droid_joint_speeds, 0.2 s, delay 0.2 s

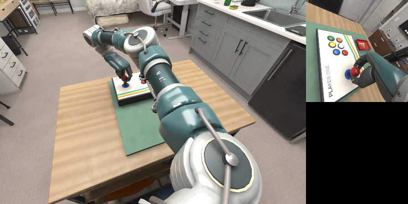R joints 98 41 -121 37 103 -115 162, 539 -468 119, 0 1 -100, -99 -16 0, 27, tips 14 25 124, 24 68 125, 5 67 125, -10 42 56, -22 42 51. Torso joints 671. Head -56 47. Camera 97 -70 558, 37 -56 -74, -83 -55 0

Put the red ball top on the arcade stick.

[0.43, 0.38, -0.25, 1.32, -0.67, 0.49, -0.84, 0.65, -0.001, -0.011, 0.001, 0.001, 0.011, 0.001, -0.001, 0.016, 0.002, 0.000, 0.000, 0.000, 0.000, 0.000, 0.000, 0.000, 0.00, 0.00]
